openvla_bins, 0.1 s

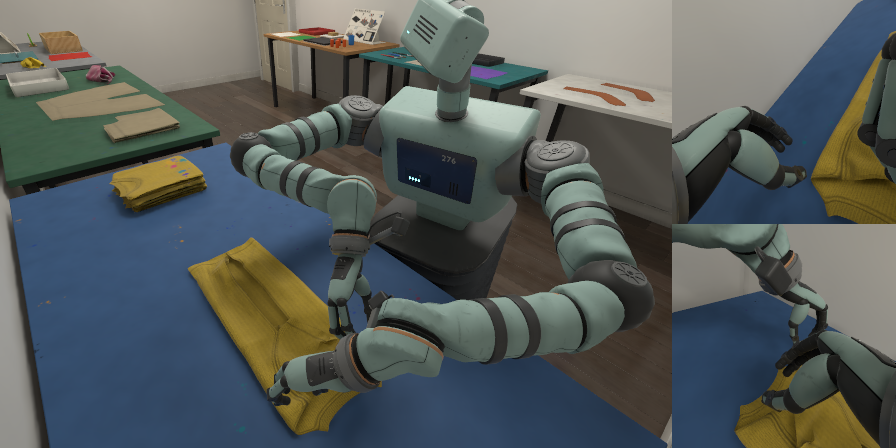R 41 162 569, 38 89 25, -62 45 -64, 30, tips 12 18 105, 18 60 105, 3 61 105. L -47 232 506, -17 68 71, 97 1 22, 30, tips 13 -18 104, 18 -61 105, 3 -61 105. Base. Camera 582, 0 -82 -57

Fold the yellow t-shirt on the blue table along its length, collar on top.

131 131 134 144 118 139 93 128 128 128 128 128 128 128 128 128 128 128 128 128 128 128 95 128 128 128 128 128 128 128 128 128 128 128 128
